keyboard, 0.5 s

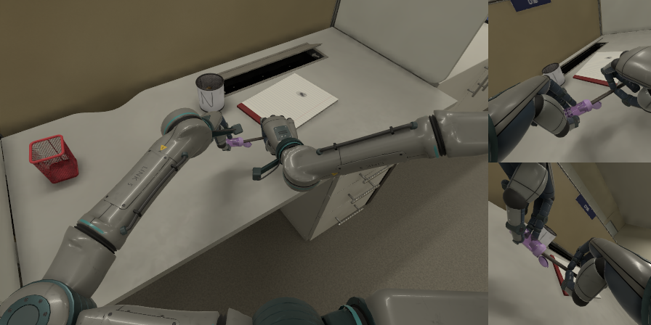R 65 553 530, -11 84 54, -20 -55 81, 0, tips 18 38 104, 20 53 103, 7 33 73, -8 29 66, -17 31 59. L -38 542 506, 33 93 15, 14 11 -98, 17, tips 15 -29 122, 23 -62 123, 6 -61 123, -8 -28 64, -17 -31 56. Camera 654, 1 78 63, 100 -1 0

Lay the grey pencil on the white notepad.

R> a2 f2 s2 e1 j2 L> x15
